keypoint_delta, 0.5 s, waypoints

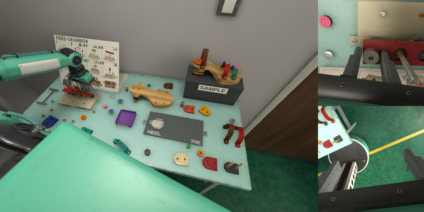R 569 137 130, 0 100 0, 89 0 -46, 110. L -391 583 564, 0 100 0, -94 0 35, 33. Base. Head 27 52. Camera 659, 0 79 61, 100 0 0

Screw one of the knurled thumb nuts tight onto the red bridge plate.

R500500500500500500500500500 L500500500502499459497499543 B500500500 E500500
